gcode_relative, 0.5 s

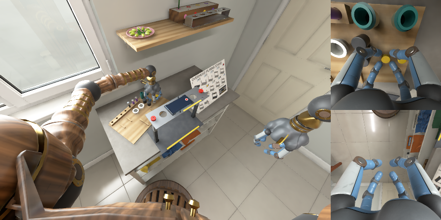R 426 -410 249, 0 0 -100, 100 2 0, 38, tips 0 -29 179, 28 0 179, 0 29 178, -28 0 179. L 801 267 29, 0 0 -100, 91 41 0, 38, tips 0 29 179, 29 0 179, 0 -29 179, -29 0 179. Base. Camera 110 14 809, 60 13 -79, 21 -98 0

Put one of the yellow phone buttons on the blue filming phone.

T1 G91 G1 X0.0 Y0.0 Z0.0 A0.0 B0.0 C0.0 S38.1
T2 G91 G1 X0.0 Y0.0 Z0.0 A0.0 B0.0 C0.0 S26.4
T2 M100 (thumb) 0.0 -2.7 0.3
T2 M100 (index) -0.1 0.0 -0.3
T2 M100 (middle) 0.0 1.7 0.2
T2 M100 (ring) 0.4 0.0 -0.3
